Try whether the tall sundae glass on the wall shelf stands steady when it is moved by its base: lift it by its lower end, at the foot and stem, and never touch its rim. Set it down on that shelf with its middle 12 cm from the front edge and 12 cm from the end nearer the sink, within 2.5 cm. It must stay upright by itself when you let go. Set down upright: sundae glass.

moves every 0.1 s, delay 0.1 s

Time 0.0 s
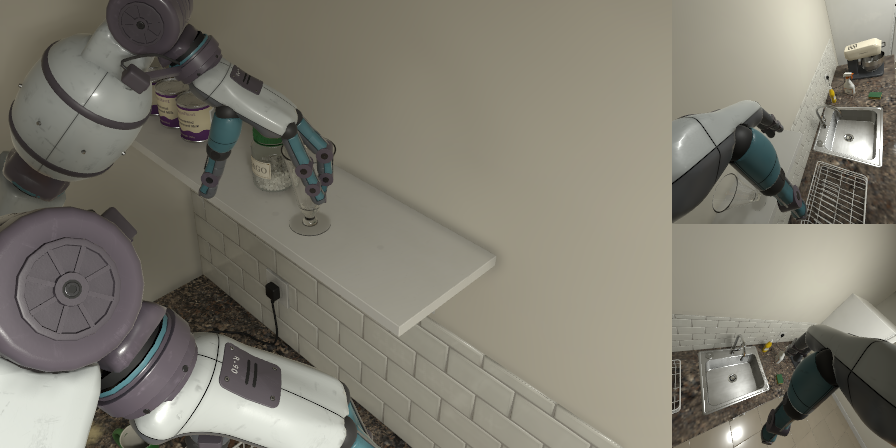C537 R490616318500600501600500497119t521486652i530630654m506630655e435637238 L477623432500600500400500502119t521514652i530370654m506370654e380656434

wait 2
L500500500e494495495
Le490492491
Lt500499500i500501500m500501500e489491490
L499502501499498498500t500496501i500504501m500505500
L498504504498495496500t500493501i500507501m500508500
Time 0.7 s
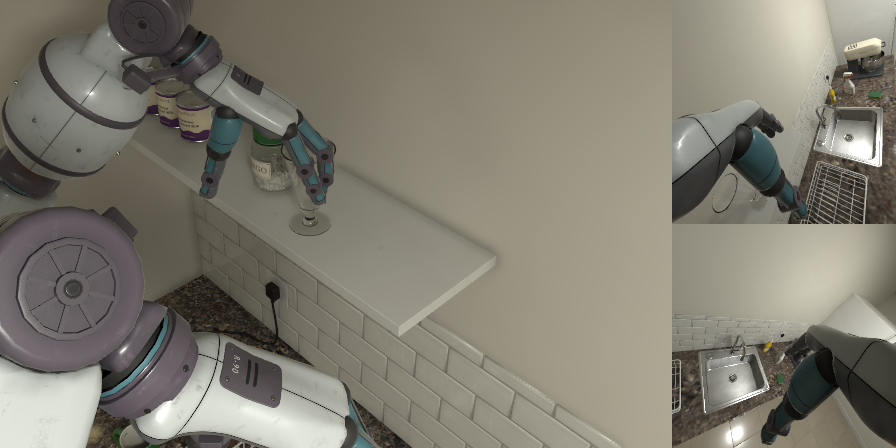C537 R490616318500600501600500497119t521486652i530630654m506630655e435637238 L477623432500600500400500502119t521513652i530372654m506370654e377653432

L496509508497491493500t500491501i500509501m500510500
L493512511495488490500t500490500i500510500m500510500
L490514512494486488500t500489500i500510500m500510500
L489514512494485487500t500489500i500510500m500511500e465529521
L489514511494484487500t500489500i500510500m500511500
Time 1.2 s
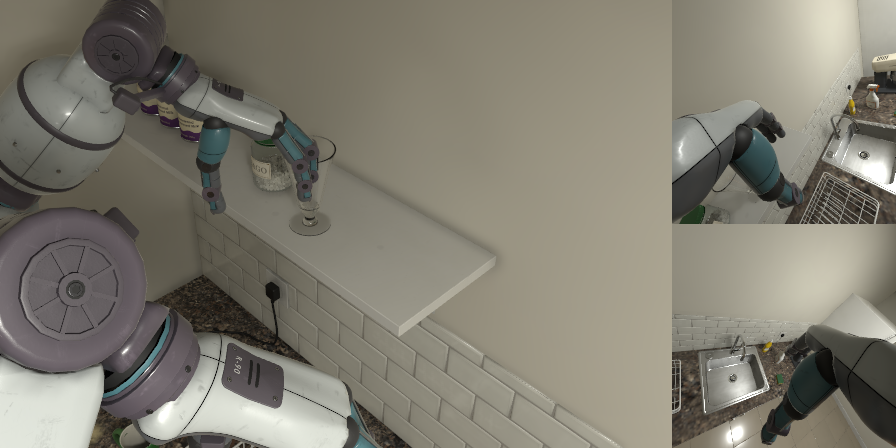C537 R490616319500600501600500497119t521486652i530630654m506630655e435637238 L474628436516599494403514482091t522498653i530387655m506386654e366661439

L489514509494484488500t500489500i500511500m500511500
L490515509494484488500t500499500i500499500m500501500
L490515510495485488500t500491500i500504500m500503500
L490515510495485488500t500499500i500502500m500502500
L489515510494485488500t500496500m500505500
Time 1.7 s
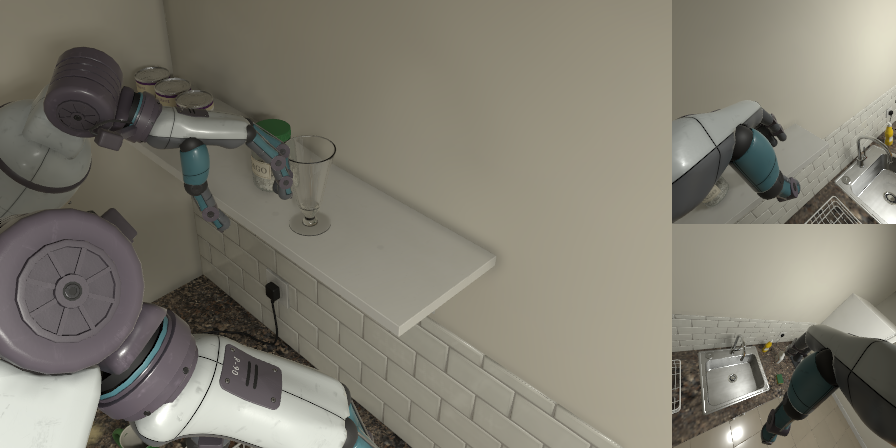C537 R490616318500600501600500497119t521486652i530630654m506630655e435637238 L470635441538592492416531455069t522485653i530396655m506396654e352677448

L489515510494484487500t500501500i500500499m500501500
L489515510494484488500t500489499i500507499m500503499
L490514509495484488500t500501500i500501500m500501500e480525505
L491515509495484489500t500499500i500502500m500501500
L492516509495485488500t500504500i500499500
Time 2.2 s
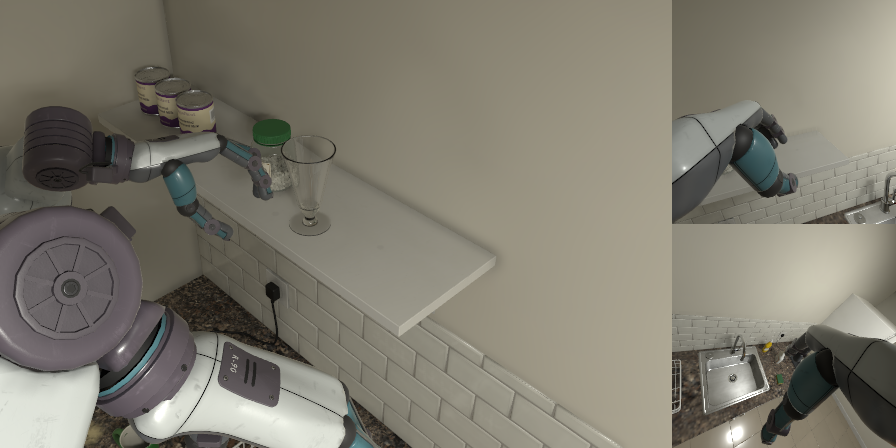C537 R490616319500600501600500497119t521486652i530630654m506630655e435637238 L466642447560580496440541431060t522481653i530401654m506400654e342692454

L492515510494485488500t500501500
L492516510494484488500
L492516511494484489500
L494516510494484489500
L495515510494484489500
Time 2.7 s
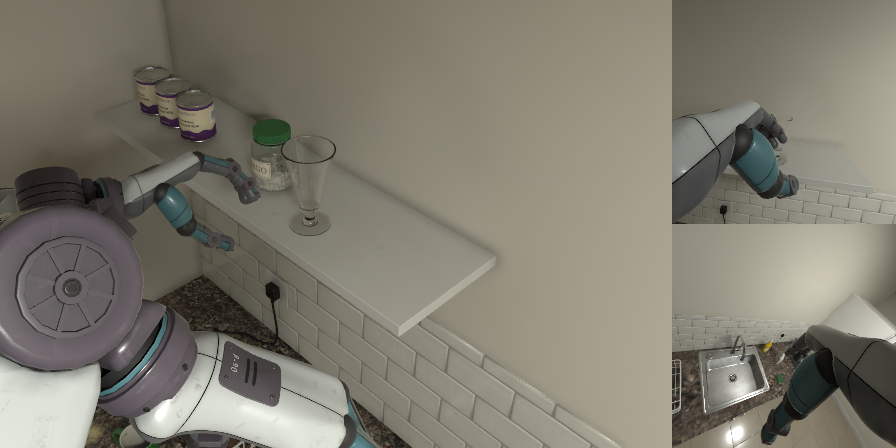C537 R490616319500600501600500497119t521486652i530630654m506630655e435637238 L462650453576564508474542413062t522483653i530401654m506400654e333705455

L496516510495484489500e487505496
L497516511495484489500e489503496
L498516512494484488500e494501498
L500515512494484488500e499500500
L502515513494484488500e503497501
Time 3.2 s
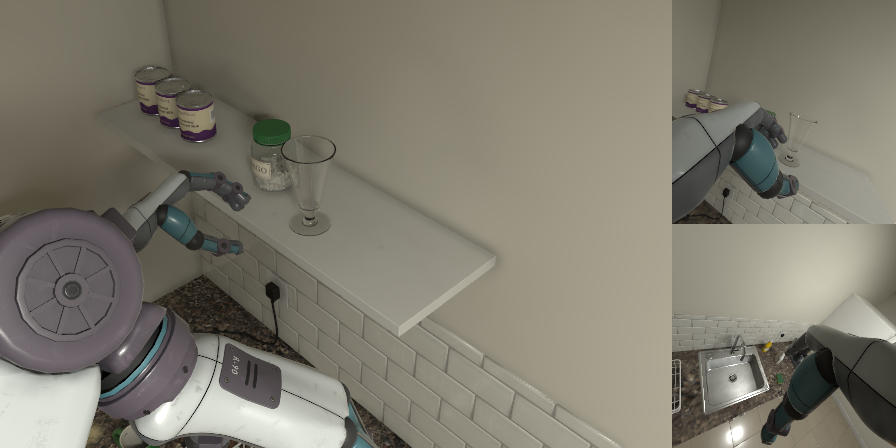C537 R490616318500600501600500497119t521486652i530630654m506630655e435637238 L461656459584550522504535407062t522483653i530401654m506400654e329708454

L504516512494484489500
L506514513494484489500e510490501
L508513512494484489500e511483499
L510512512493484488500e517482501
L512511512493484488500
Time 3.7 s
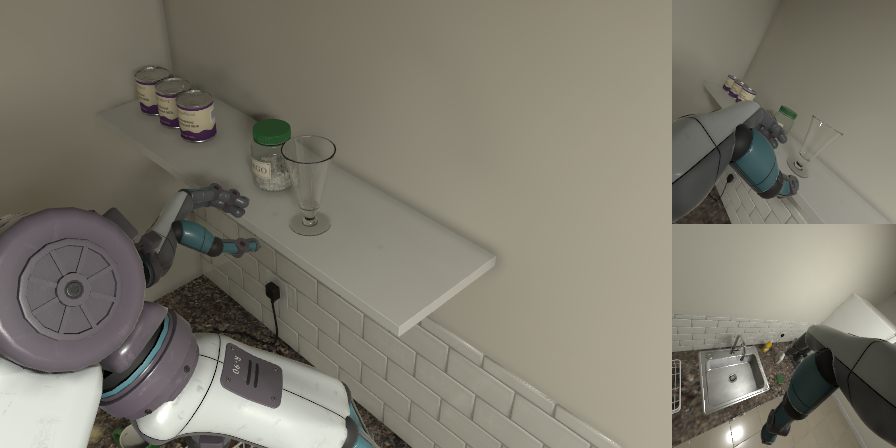C537 R490616319500600501600500497119t521486652i530630654m506630655e435637238 L463663466584535541535522409062t522483653i530401654m506400654e332705455

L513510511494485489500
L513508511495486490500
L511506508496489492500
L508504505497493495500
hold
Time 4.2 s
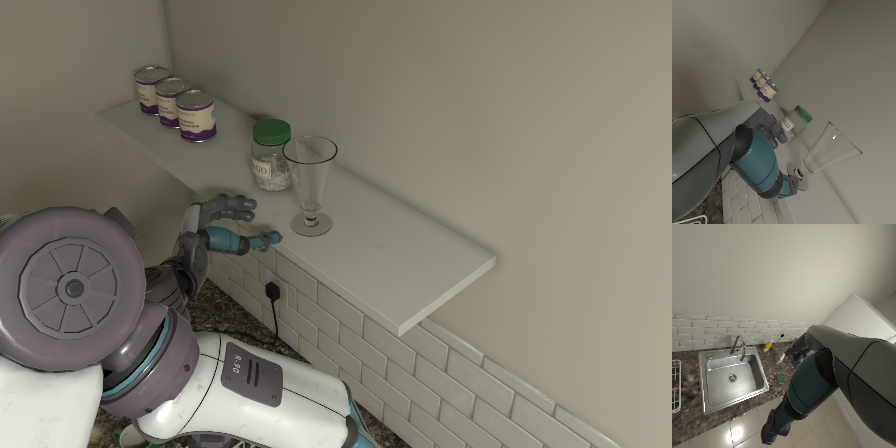C537 R491616319500600500600500497119t521486652i530630654m506630655e435637238 L469666471578525557558505419062t522483653i530401654m506400654e347700458

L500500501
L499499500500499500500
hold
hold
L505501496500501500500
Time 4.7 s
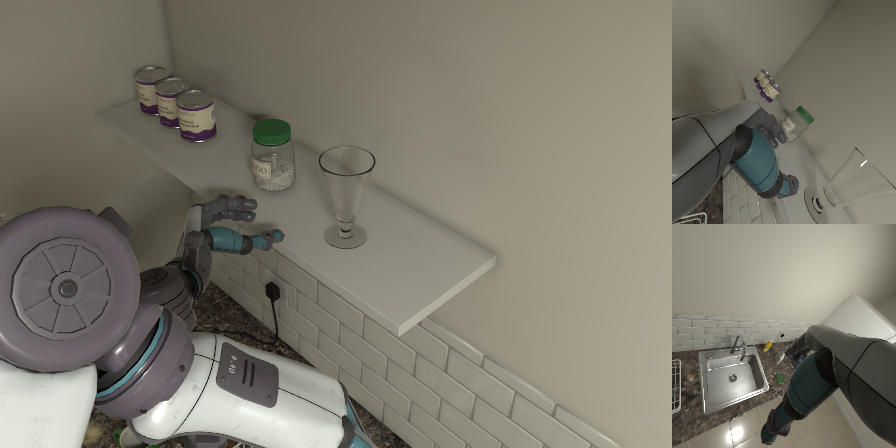C537 R490616318501600501600499497119t521486652i530630654m506630655e435637238 L469666471577525558559505419062t522483653i530401654m506400654e348699459

L510500493500502500500
L521501494500503500500e516496502
L530502500500504500500e521496503
L537505507500505500500e522500505
L538505514500505500500e521504506
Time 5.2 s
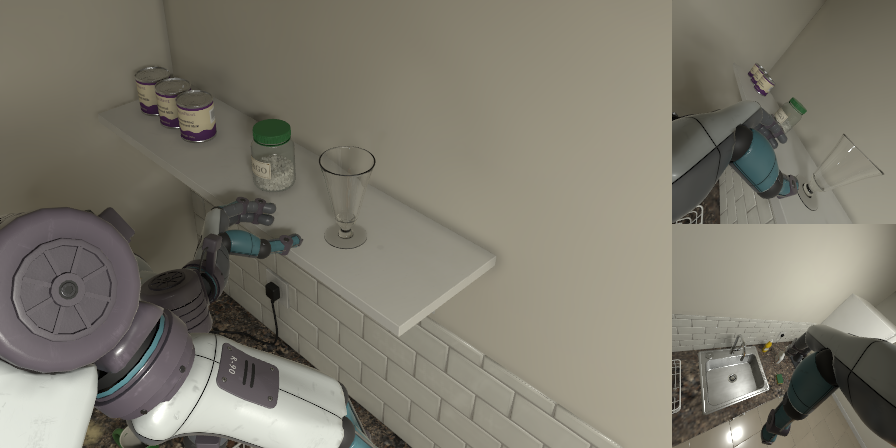C537 R490616318501600501600499497119t521486652i530630654m506630655e435637239 L478667470580525555555505417062t522483653i530401654m506400654e354698459

L537507519500504500500e521505506
L535506520e522503505
L534506519e522499503
L533506518t500498500i500502500m500501500e522497502
L530505515t500496500i500504500m500505500e520497501
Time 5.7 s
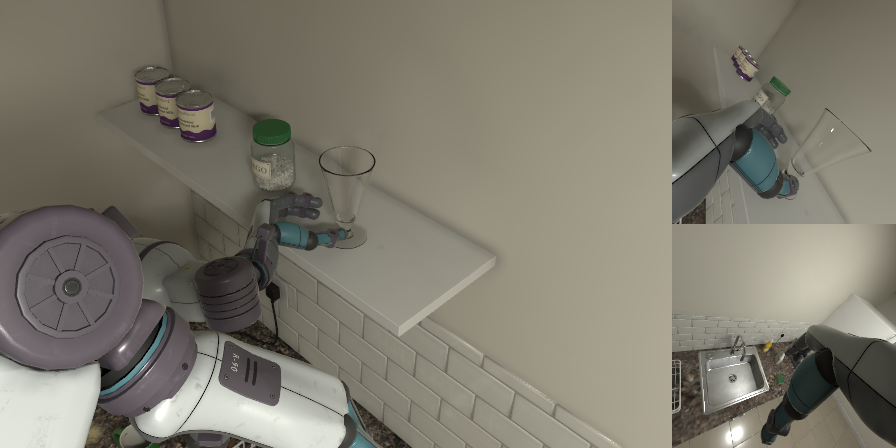C537 R490616319500600500600500497119t521486652i530630654m506630655e435637238 L498670479582526551552505415062t522483653i530401654m506400654e368698462

L526504512t500493500i500504500m500502500e516496500
L518503507t500499500i500501500e511496499
L510501504t500499500i500501500m500501500e506497499
Lt500491499i500507500m500504500
L500500500t499500500i500501500m500501500
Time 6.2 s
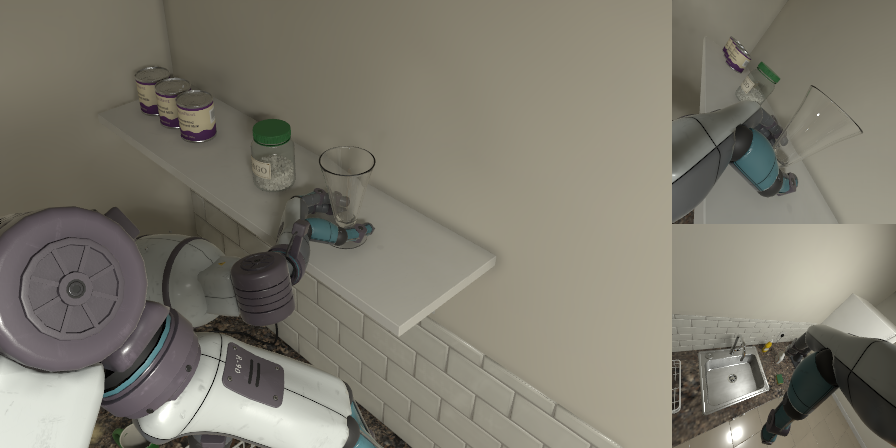C537 R491616319500600501600500497119t521486652i530630654m506630655e435637238 L506672483582525551552505415051t522477653i530406654m506404654e373696461

Lt500502500m499500500
Lm500499500
hold
L503500497t500500501
L507500492t500495500i500503500m500501500
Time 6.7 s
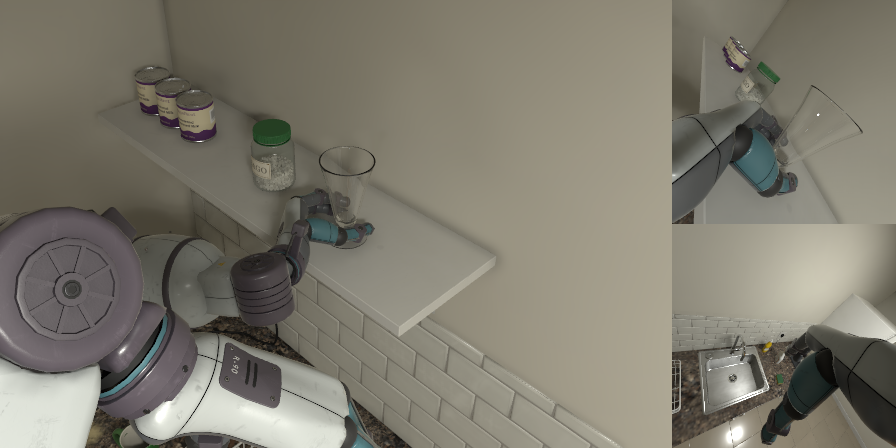C537 R490616319500600501600500497119t521486652i530630654m506630655e435637238 L506672483582525551552505415054t521479653i530405654m506405654e373696461

L508500491t500498500i500501500
L506500494t500496499i500504500m500504500
Lt500496500i500504500m500505500
Li500504500
L499500501t500497500i500504500m500505500
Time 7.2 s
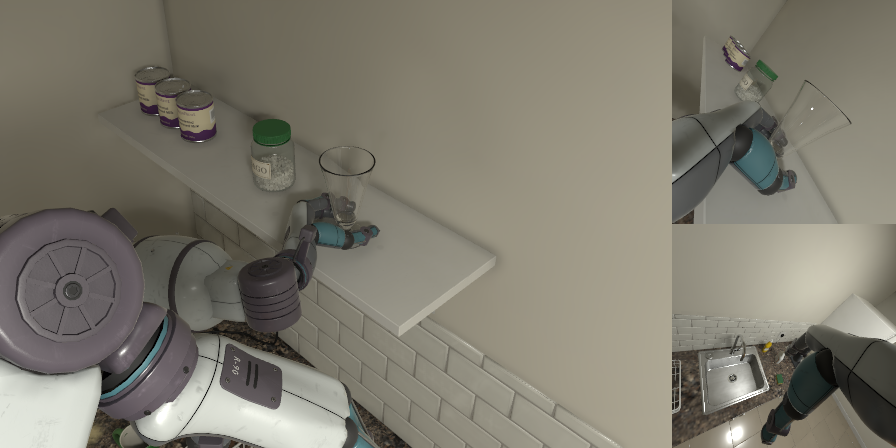C537 R490616318500600501600500497119t521486652i530630654m506630655e435637238 L509671480582525551552505415042t522473653i530411654m506410654e376693460

Lt500496500i500504500m500505500
Li500504500
Lt500496500i500504500m500505500
Lt500496500i500504500m500504500
Lt500496500i500504500m500505500
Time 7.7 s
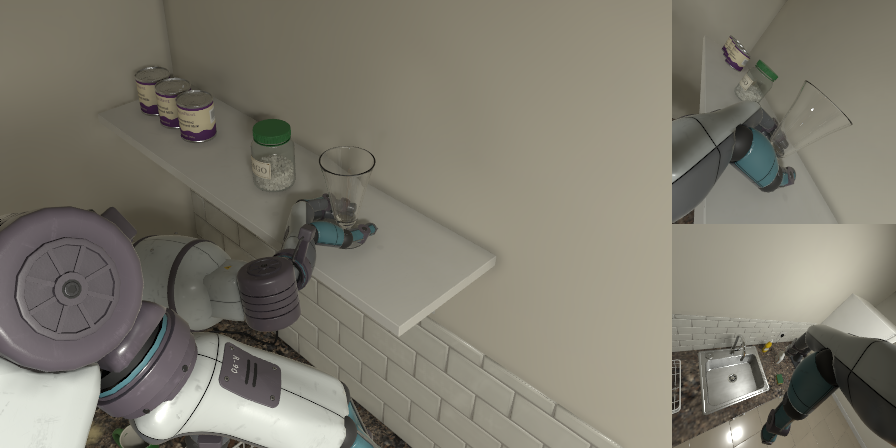C537 R490616318500600501600500497119t521486652i530630654m506630655e435637238 L509671480582525551552505415032t522468653i530416654m506416654e375693460

Lt499496500i500499500m500505500
Lt499496500m500505500
Lt500496500m500505500
Lt500496500m500505500
Lt500496500m500505500
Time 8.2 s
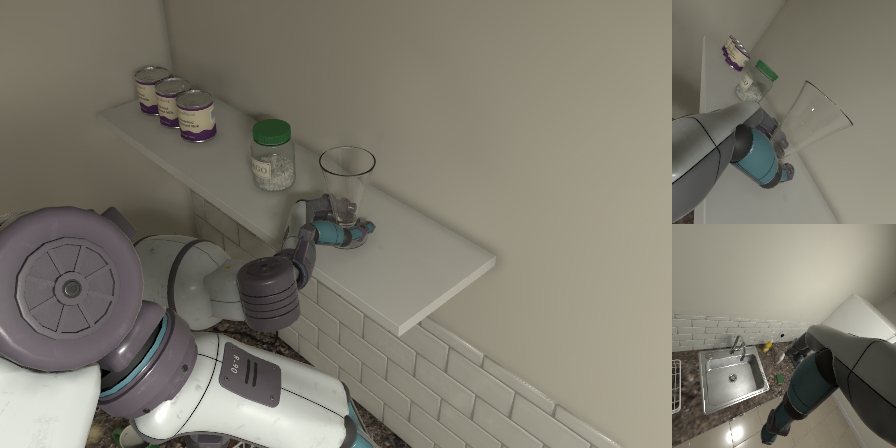C537 R490616318500600501600500497119t521486652i530630654m506630655e435637238 L509671480582525551552505415021t521462653i530416654m506425654e375693460

Lt500496500m500505500
Lt500496500m500505500
Lt500496500m500505500
Lt500496500m500505500
Lt500496500m500505500
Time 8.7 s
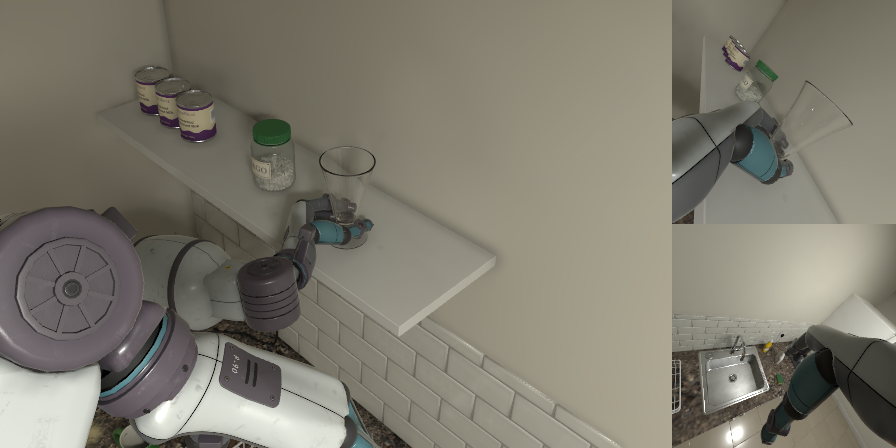C537 R490616319500600501600500497119t521486652i530630654m506630655e435637238 L509671480582525551552505415011t522456653i530416654m506432655e375693460

Lt500496500
Lt500496500
Lt500496500
Lt500493497i500504499m500503498
Lt501487495i500509498m500505497
Lt502481492i500513497m500507496
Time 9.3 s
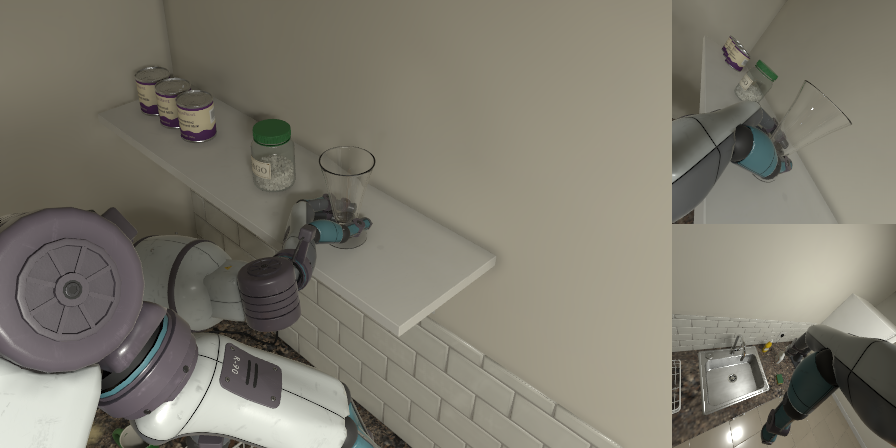C537 R490616318500600501600500497119t521486652i530630654m506630655e435637238 L509671480582525551552505415005t521451653i530416654m506435655e375693460

Li500512497m500507497
L499497500t503482493i500512497m501507497
L499493500t504480491i500513496m501508496
L499487499
L497484497t503481492
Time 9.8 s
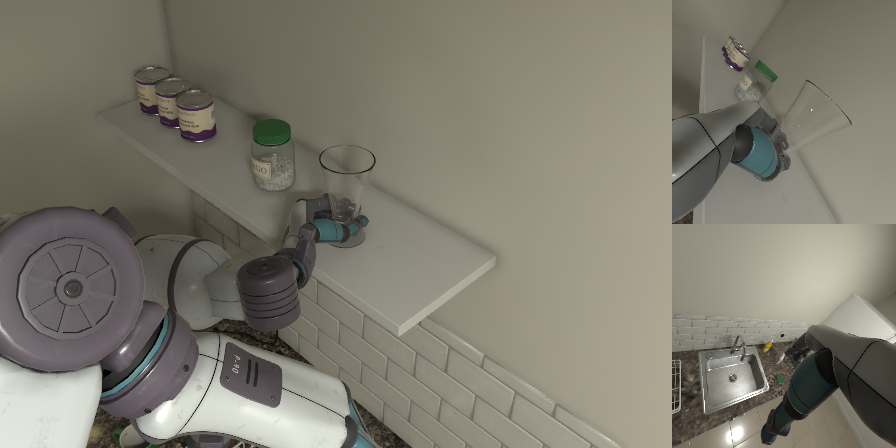C537 R490616319500600501600500497119t521486652i530630654m506630655e435637238 L509671480582525551552505415000t521446651i530420653m506438653e375693460

L495482495
L494484494
L495488495e496491496
L497493497
hold
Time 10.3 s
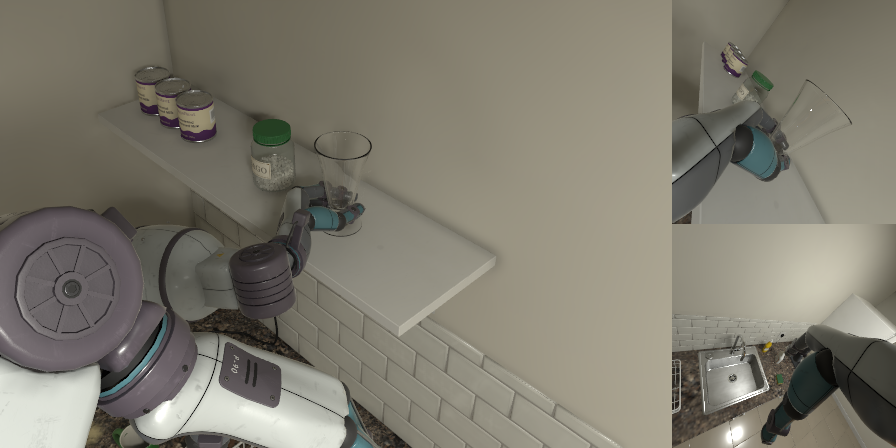C537 R490616318500600501600500497119t521486652i530630654m506630655e435637238 L507663478582525551552505415000t521446650i530421653m506438653e375689458

hold
hold
hold
L501498497
L503496494500501500500
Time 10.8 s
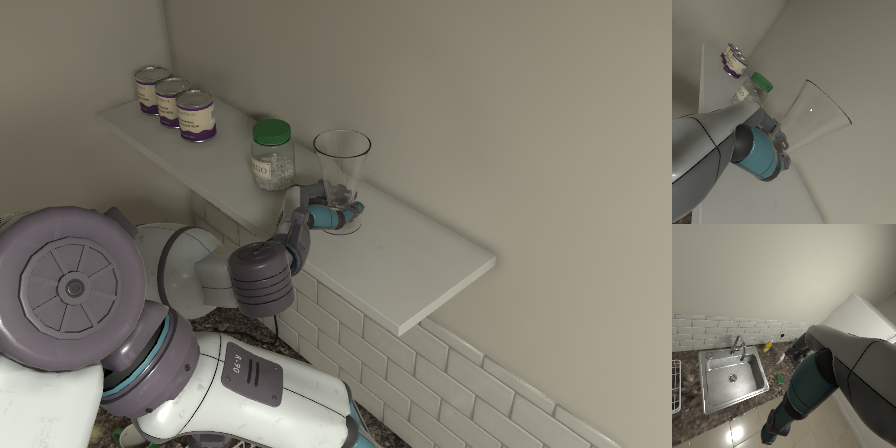C537 R491616319500600501600500497119t521486652i530630654m506630655e435637238 L507663478582525551552505415000t521446650i530421653m506438653e374688458

L510495490500502500500
L518495487500503500500
L528496485500504500500
L534498484500505500500
L537502485500505500500t504482493e522482489
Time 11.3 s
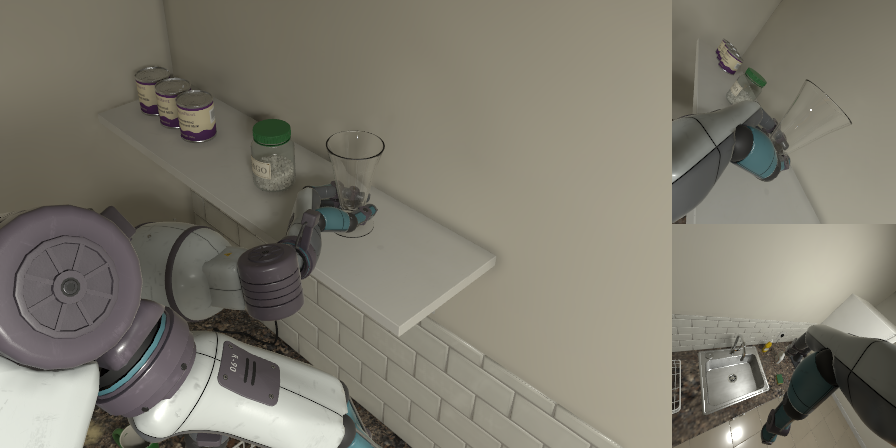C537 R490616319501600500600499497119t521486652i530630654m506630655e435637238 L514661473584524548549505413000t521446650i530421653m506438653e379683455

L536506486500505500500e521486490
L526514490500505500500e515496496
L515520494
L505521499
L501518500500501500500e504516510
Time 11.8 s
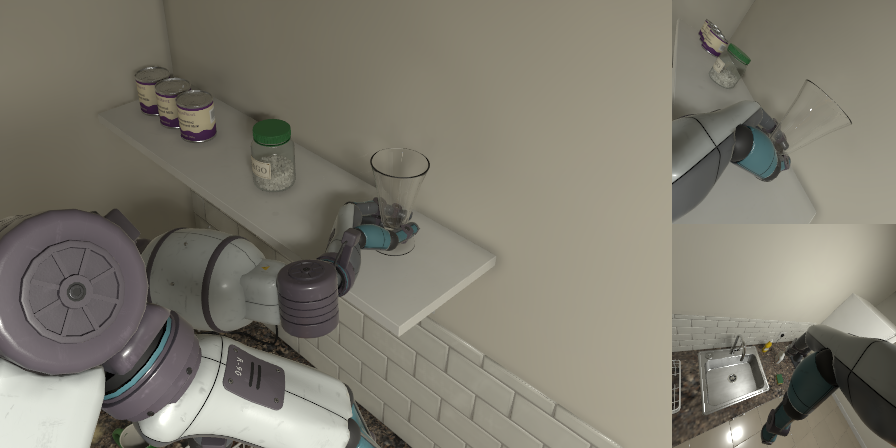C537 R491616318500600501600500497119t521486652i530630654m506630655e435637239 L529666467587525542542505409000t522446651i530421653m506439653e388679452

L499511500e504519511
L499506500e504517509
hold
hold
hold
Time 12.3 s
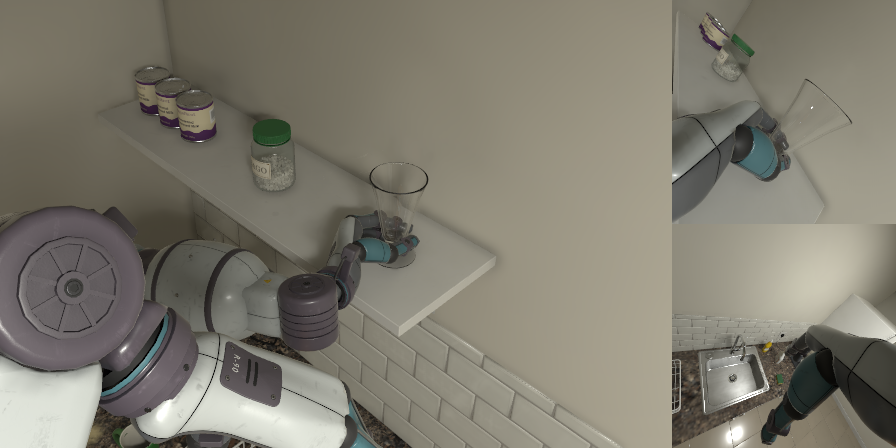C537 R490616319500600501600500497119t521486652i530630654m506630655e435637238 L529672467588524541541505409000t522446651i530422652m506439653e389686456

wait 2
L501501500t502491497i500506499m500503499
Lt499500500i500501500m500501500
Lt500501500i500499500m500499500
hold
Lt500500499i500500499m500499500
Li500499500m500498500
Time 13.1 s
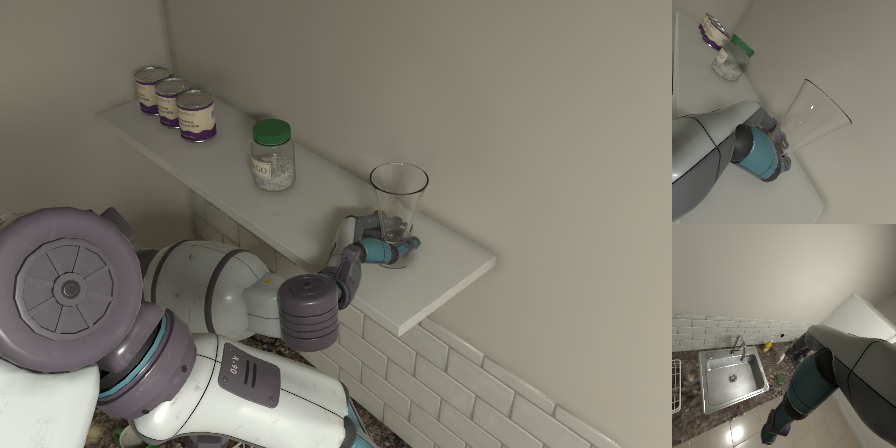C537 R490616318500600501600500497119t521486652i530630654m506630655e435637238 L529672467588525541541505409000t522448651i530419653m506437653e389686456

Lt500505500i500495500m500494499
Lt500516502i500488502m500491499
Lt500520502i500485501m500482500
Lt500519502i500485502m500478502
Lt500515501i500487501m500480502
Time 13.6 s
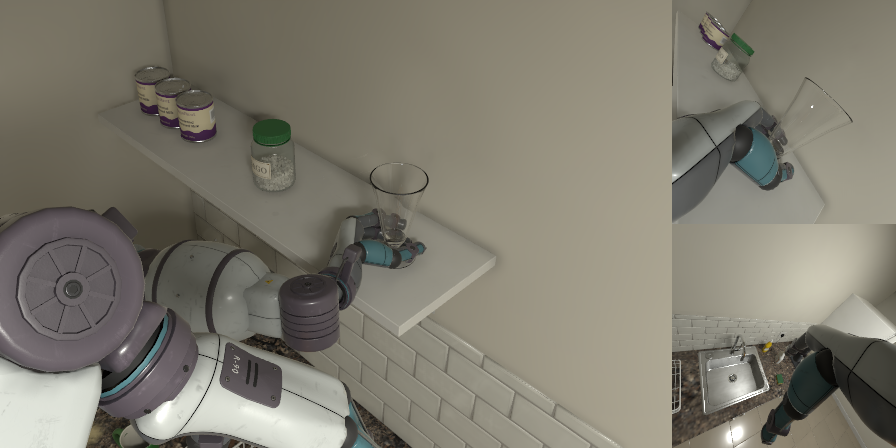C537 R490616319500600501600500497119t521486652i530630654m506630655e435637238 L530672467588525541541505409031t522465652i530405654m506422652e390686456

Li500492500
Li500497500
Li500501500
L498500500t500505500i500498500m500496500
L495499499t500508500i500494500m500493500
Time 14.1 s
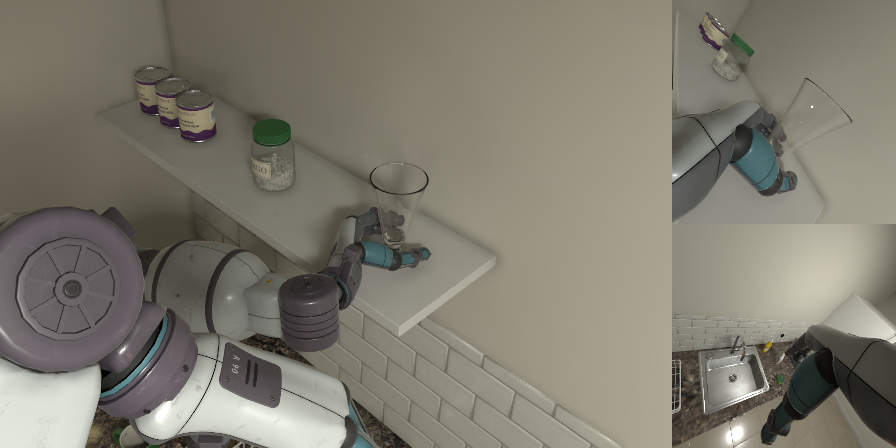C537 R490616319500600501600500497119t521486652i530630654m506630655e435637238 L530672467588525541541505409055t521477653i530396655m506407654e390686456

L489497496t500510500i500490500m500490500
L483495494t500511500i499489500m500489500
L476493490t500511500i499490500m500489500
L469492487i500494500
L464490484i500499500e480511506
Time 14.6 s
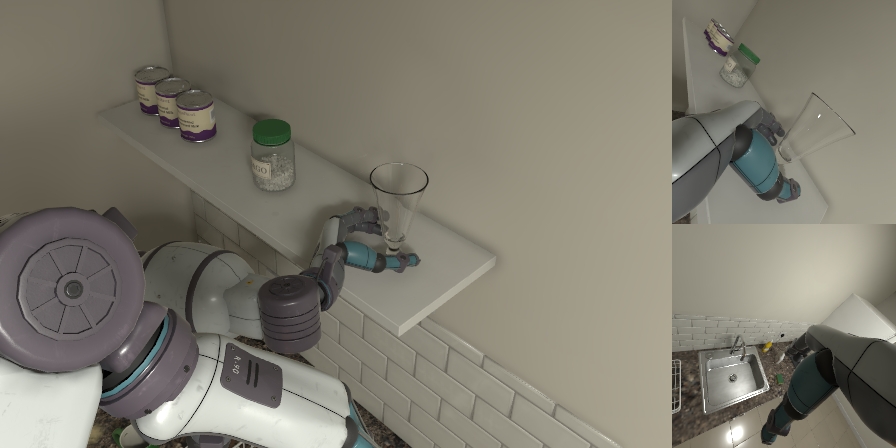C537 R490616319500600501600500497119t521486652i530630654m506630655e435637238 L522670464588525541541505409086t521492653i530381655m506391654e386688458

L460489482i500502500m500499500e479510505
L459488481500500500500i500503500e480510505
L458488480e481511505
L460489481i500502500e483510504
L462490482i500502500e485508502
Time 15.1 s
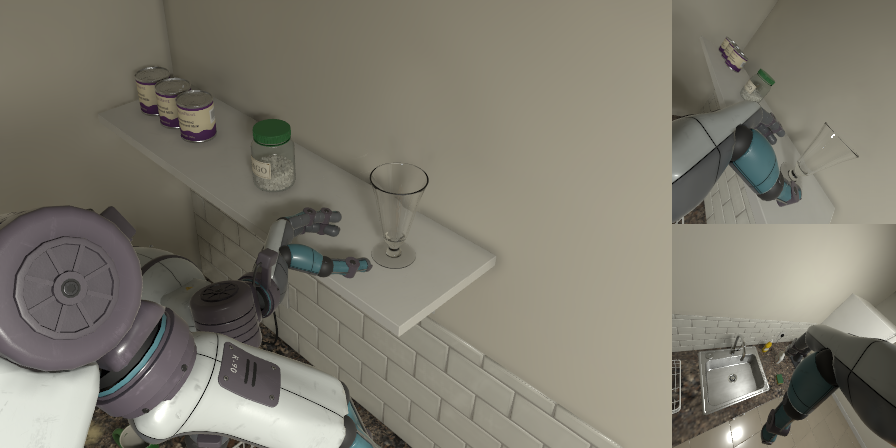C537 R490616318500600501600500497119t521486652i530630654m506630655e435637238 L499664454588524541541504409088t521495653i530384655m506389654e374696461

L469492485i500503500
L479494490i500503500
L489497495i500503500
L496499498i500503500
hold
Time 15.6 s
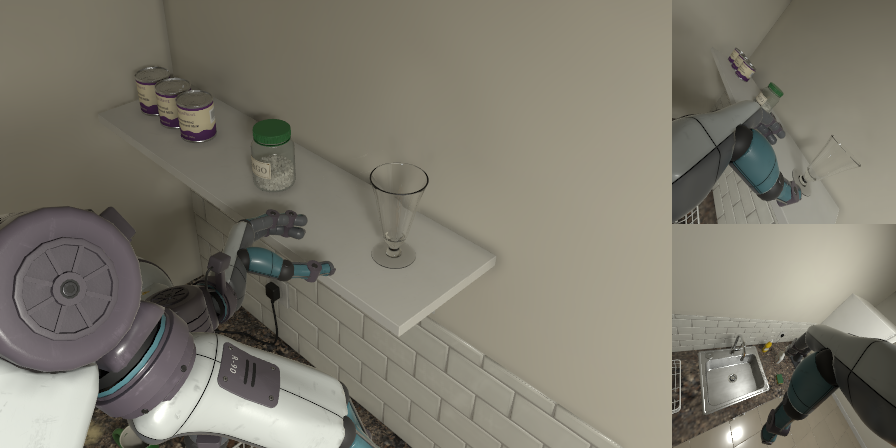C537 R490616318500600501600500497119t521486652i530630654m506630655e435637238 L490661449588524541541504409086t521495653i530388655m506389654e371698462

hold
hold
hold
hold
hold
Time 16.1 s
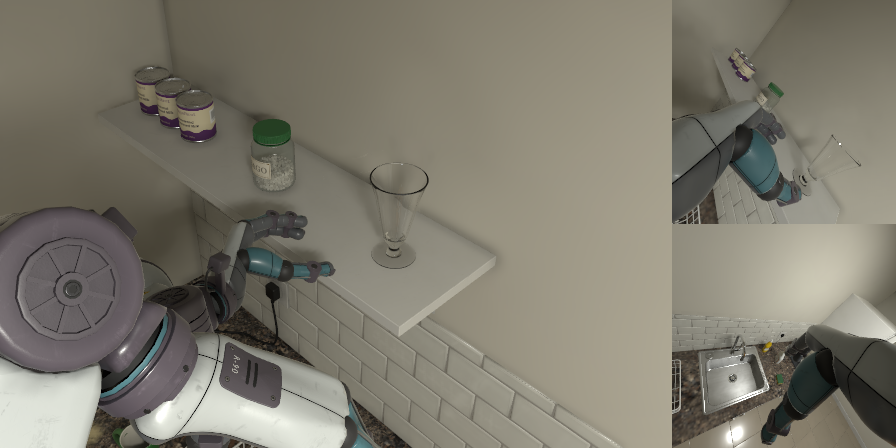C537 R490616319500600501600500497119t521486652i530630654m506630655e435637238 L490661449588525541541504409085t521495653i530389655m506389654e371698462

hold
hold
hold
hold
hold
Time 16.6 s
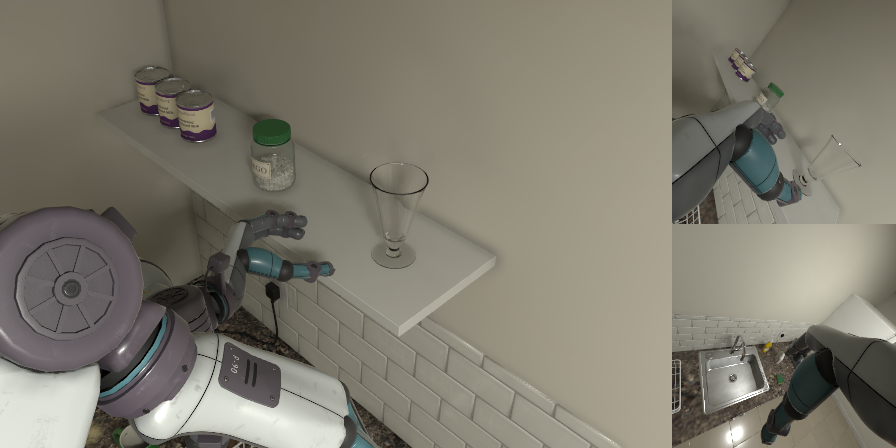C537 R490616319500600501600500497119t521486652i530630654m506630655e435637238 L490661449588525541541504409085t521495653i530389655m506389654e371698462

done
